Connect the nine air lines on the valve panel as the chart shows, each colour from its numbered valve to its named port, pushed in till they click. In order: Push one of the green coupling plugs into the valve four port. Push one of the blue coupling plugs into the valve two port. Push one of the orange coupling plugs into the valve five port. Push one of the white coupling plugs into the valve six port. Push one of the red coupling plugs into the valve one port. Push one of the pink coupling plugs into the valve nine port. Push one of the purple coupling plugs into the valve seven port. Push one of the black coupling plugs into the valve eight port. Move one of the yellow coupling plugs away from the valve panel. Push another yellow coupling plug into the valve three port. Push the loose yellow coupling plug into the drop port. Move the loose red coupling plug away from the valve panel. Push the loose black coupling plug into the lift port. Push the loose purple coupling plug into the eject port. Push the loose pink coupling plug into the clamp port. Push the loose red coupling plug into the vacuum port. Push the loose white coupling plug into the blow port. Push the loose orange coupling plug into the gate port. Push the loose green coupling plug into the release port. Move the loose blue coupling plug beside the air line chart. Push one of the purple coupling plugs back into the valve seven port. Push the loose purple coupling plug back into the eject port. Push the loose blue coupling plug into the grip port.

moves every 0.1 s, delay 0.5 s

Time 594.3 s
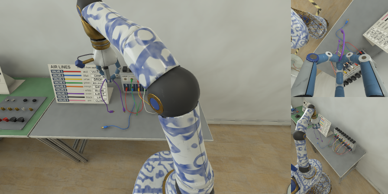C548 R465583352499600500480500598000t500491633i505505633m494504634e515539291 E500548

R546498500499488500500
R546497499499487499500
R546497500500487499500
R546497500500488499500
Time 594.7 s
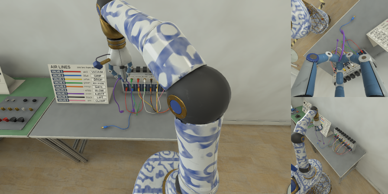C548 R480582352499600501467499594000t500491633i505505633m493504634e524535285 E500548

R545498501500488499500
R545499502500487499500
R546499503499487499500
R546499504499488499500
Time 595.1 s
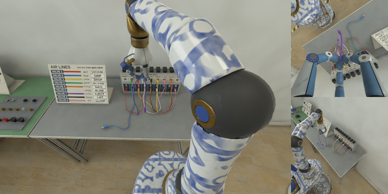C548 R499581352499600500450499587000t500491633i505505633m493504634e531533278 E500548

R546500504500488499500
R545500504500488499500
R546499503500488499500
R546499504500488499500
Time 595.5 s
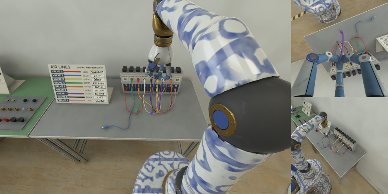C548 R518580352499600501435499576000t500491633i505505633m493504634e536532274 E500548

R546500505500488499500
R546501506500489499500
R545503507500492500500
R544504509500495500500
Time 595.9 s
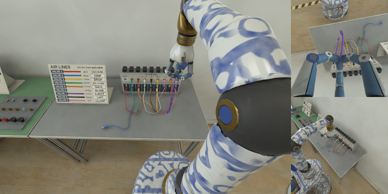C548 R538580354499600500422499563000t500491633i505505633m493504634e538531274 E500548

R542505510500497499500
R539506511
R534506510
R531506509
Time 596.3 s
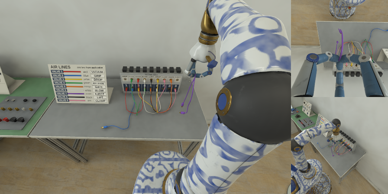C548 R557580356500600500413500549000t500491633i505505633m493504634e540532278 E500548

R526505507e505506517
R522503506
R516502505
R512502503
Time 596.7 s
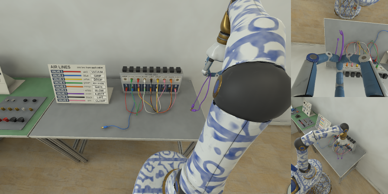C548 R575582359499600499410500544000t500491633i505505633m493504634e543534287 E500548

R507501502
hold
R500500500
hold
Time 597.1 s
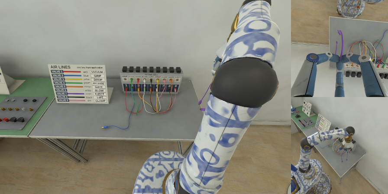C548 R586584363500600499410500544000t500491633i505505633m493504634e546537294 E500548

hold
hold
hold
hold
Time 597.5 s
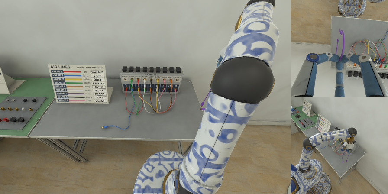C548 R589585364500600500410500544000t500491633i505505633m493504634e547538296 E500548

hold
hold
hold
hold
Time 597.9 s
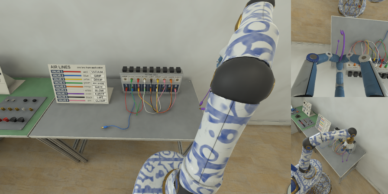C548 R589585364500600500410500544000t500491633i505505633m493504634e547538296 E500548

hold
hold
hold
hold
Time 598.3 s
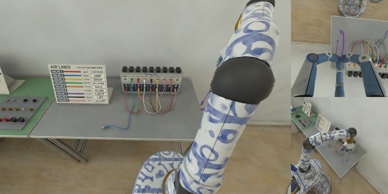C548 R589585364500600500410500544000t500491633i505505633m493504634e547538296 E500548

hold
hold
hold
hold
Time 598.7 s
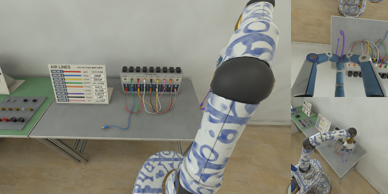C548 R589585364500600500410500544000t500491633i505505633m493504634e547538296 E500548

hold
hold
hold
hold
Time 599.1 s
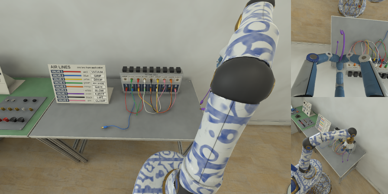C548 R589585364500600500410500544000t500491633i505505633m493504634e547538296 E500548

hold
hold
hold
hold
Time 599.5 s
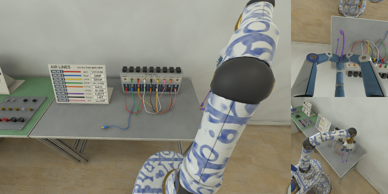C548 R589585364500600500410500544000t500491633i505505633m493504634e547538296 E500548

hold
hold
hold
hold
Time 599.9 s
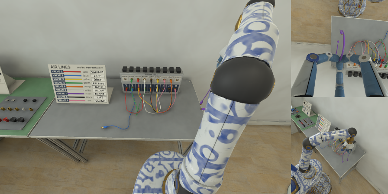C548 R589585364500600500410500544000t500491633i505505633m493504634e547538296 E500548

hold
hold
hold
hold
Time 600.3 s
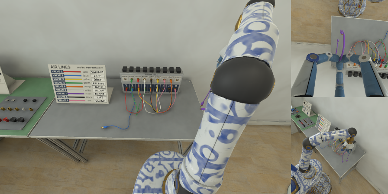C548 R589585364500600500410500544000t500491633i505505633m493504634e547538296 E500548

hold
hold
hold
hold
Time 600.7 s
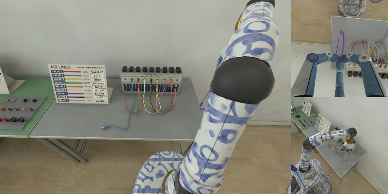C548 R589585364500600500410500544000t500491633i505505633m493504634e547538296 E500548

hold
hold
hold
hold
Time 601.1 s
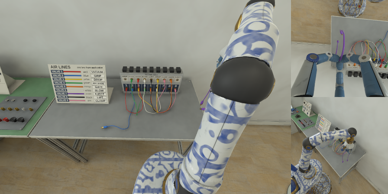C548 R589585364500600500410500544000t500491633i505505633m493504634e547538296 E500548

hold
hold
hold
hold
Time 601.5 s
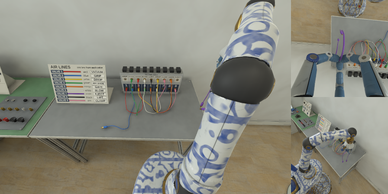C548 R589585364500600500410500544000t500491633i505505633m493504634e547538296 E500548

hold
hold
hold
hold
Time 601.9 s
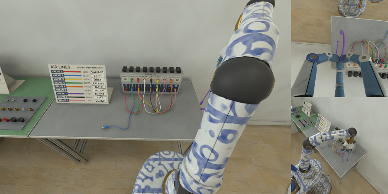C548 R589585364500600500410500544000t500491633i505505633m493504634e547538296 E500548

hold
hold
hold
hold
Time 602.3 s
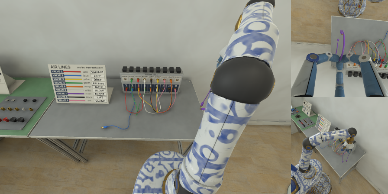C548 R589585364500600500410500544000t500491633i505505633m493504634e547538296 E500548

hold
hold
hold
hold
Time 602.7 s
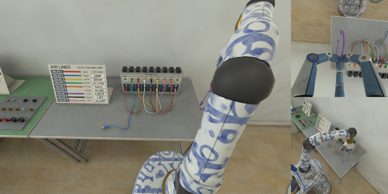C548 R589585364500600500410500544000t500491633i505505633m493504634e547538296 E500548

hold
hold
hold
hold
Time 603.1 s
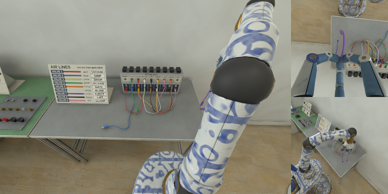C548 R589585364500600500410500544000t500491633i505505633m493504634e547538296 E500548

hold
hold
hold
hold
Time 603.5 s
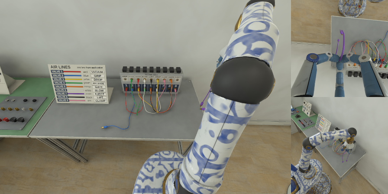C548 R589585364500600500410500544000t500491633i505505633m493504634e547538296 E500548

hold
hold
hold
hold
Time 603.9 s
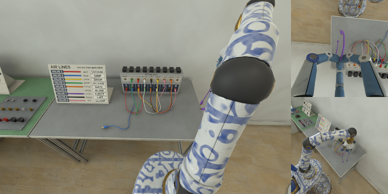C548 R589585364500600500410500544000t500491633i505505633m493504634e547538296 E500548

hold
hold
hold
hold
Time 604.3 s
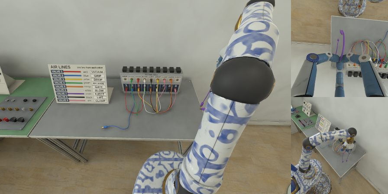C548 R589585364500600500410500544000t500491633i505505633m493504634e547538296 E500548

hold
hold
hold
hold
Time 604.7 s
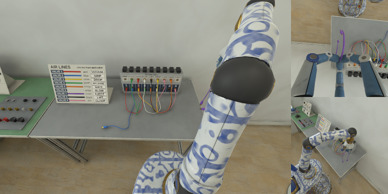C548 R589585364500600500410500544000t500491633i505505633m493504634e547538296 E500548

hold
hold
hold
hold
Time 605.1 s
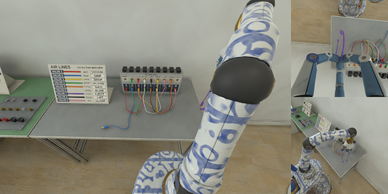C548 R589585364500600500410500544000t500491633i505505633m493504634e547538296 E500548

hold
R500501500
R500510500
R501520500
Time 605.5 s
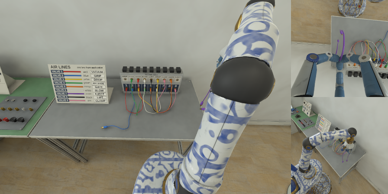C548 R589585364500600500410500544000t500491633i505505633m493504634e547538296 E500548

R501529500
R501534500
R501537500
R501536501
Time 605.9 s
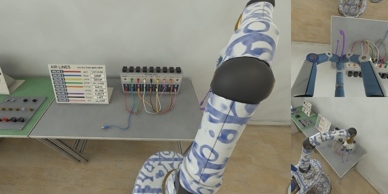C548 R589585364500600500410500544000t500491633i505505633m493504634e547538296 E500548

R500536500
R498536500
R493536499
R489535499501499500500
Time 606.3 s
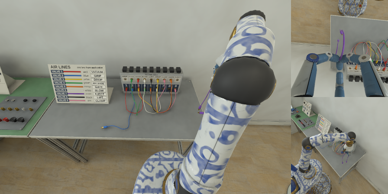C548 R590597364500600499410500544000t500491633i505505633m493504634e546538295 E500548

R484532498
R482531497500500500500
R479530496
R477529496
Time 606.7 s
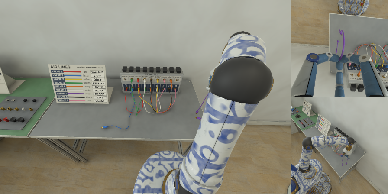C548 R590612364500600499410500544000t500491633i505505633m493504634e546538296 E500548

R475528495
R475527495
R475526495e490501502
R474526495
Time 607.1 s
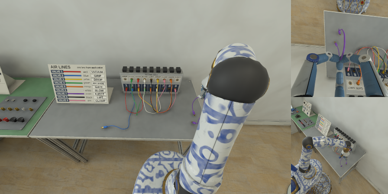C548 R584626363500600500410500544000t500491633i505505633m494504634e545538297 E500548

R474526496
R474526495
R474526495
R474526495
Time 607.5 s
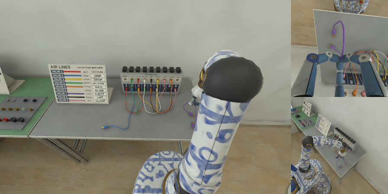C548 R574639362500600500410500544000t500491632i505505633m494504634e542538297 E500548

R474527495
R475526495
R474526495
R474526495
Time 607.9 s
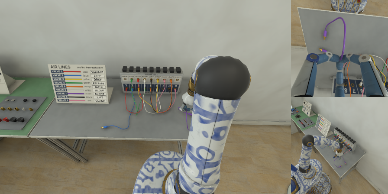C548 R563650360500600499410500544000t500491632i505505633m494504634e538539299 E500548

R475527495
R476528496
R479527496
R484525497
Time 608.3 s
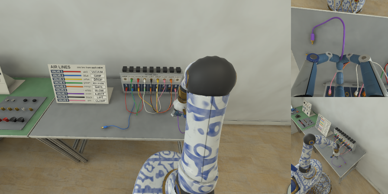C548 R552661358500600499410500544000t500491632i505505633m494504634e535541303 E500548

R489521498
R493516499
R497509499
hold
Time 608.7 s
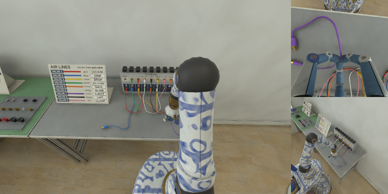C548 R541673356500600499410501544000t500492632i505505633m494504634e530545309 E500548

hold
hold
R493500500
R485500500e489501498
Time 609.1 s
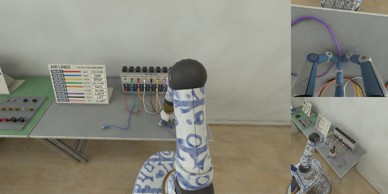C548 R536682355500600499410501544000t500492632i505505633m494504634e528550314 E500548

R481500500e486501498
R482499500e488501498
R484499501e490500498
R485500501e492501498
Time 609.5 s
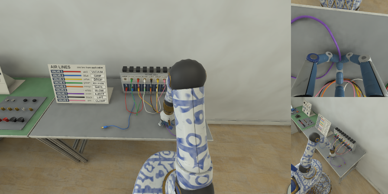C548 R536683355500600500410500544000t500492632i505505633m494504634e528550315 E500548

R490500500e495500499
Re499500499
hold
hold
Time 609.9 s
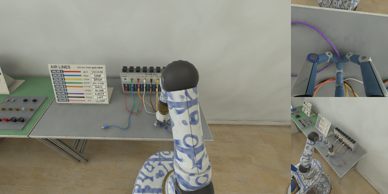C548 R529683355500600500410500544000t500492632i505505633m494504634e523550314 E500548

Rm510494491
Rt500502497i497496495m505497494
Rt500492499i508502498m494503497
Rt500486501i515506500m487507499
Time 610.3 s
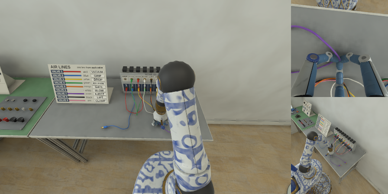C548 R525683355500600500410500544000t500492632i505505633m494504634e521550313 E500548

Rt500486501i516508501m486508500
Rt500491501
Rt500497500i504503501m496503501
hold
hold
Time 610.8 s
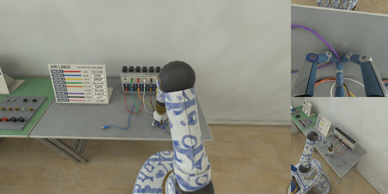C548 R525682355500600500410500544002t500490631i506505631m492505632e521550313 E500548

Ri500499500
hold
hold
hold
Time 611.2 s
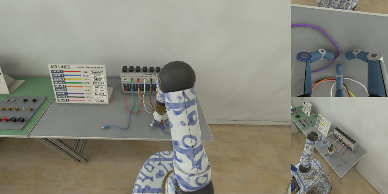C548 R525682355500600500410500544032t500476633i521512632m479512632e521550313 E500548

hold
R500498500
R500490500
R501481500
R502476500
R503475500
R506475500
R509475500
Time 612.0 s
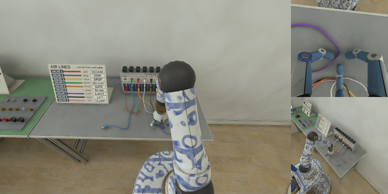C548 R525682355500600500410500544032t500476633i521512633m479512633e521550313 E500548

R511475500
R512476500
R511478500
R510481500
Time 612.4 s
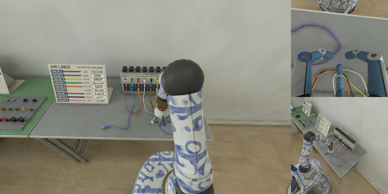C548 R526672355500600500410500544032t500476633i521512633m479512633e523545307 E500548

R507488500
hold
R500499501
hold
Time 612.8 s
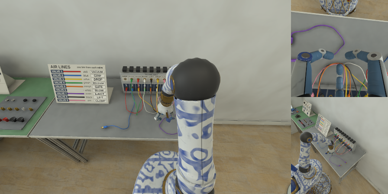C548 R531662355500600500410500544032t500476633i521511633m479512633e526541300 E500548

R502500501500499499500t500503500i498499500m502498500
R510499504499497496500t500502499i497499498m503498498
R521498509499493492500t500502500i498499500m502499500
R532498515498490488500t500501500i497499499m502499499e491507513
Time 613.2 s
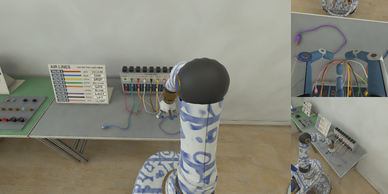C548 R533658355500600500410500544032t500476633i521512633m479512633e528539296 E500548

R540498518497488485500t500503498i495497497m505497497
R543498520497486483500t500500501i500500501m500500501
R545499520497485482500t500499501
R544506522497485482500t500499501
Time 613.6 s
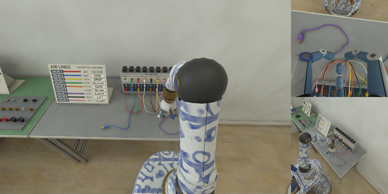C548 R536657356504600499409504541028t500478632i519511632m481511632e528539297 E500548

R541515523497486482500
R534524523497488484500m499500500
R527529520498489486500
R520527516499491489500
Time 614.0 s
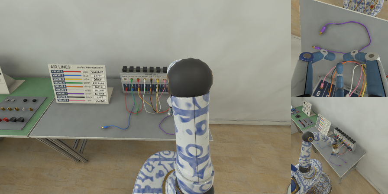C548 R553656363524597497406524523023t500479632i516509631m484510632e525543303 E500548

R514521512500493492500
R508512507
hold
hold
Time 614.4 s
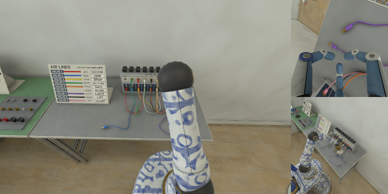C548 R569663373546589499411546504026t500479632i518510633m482510633e521552315 E500548

hold
R509507500500497500500
R519515500500495500500
R523520500500494500500
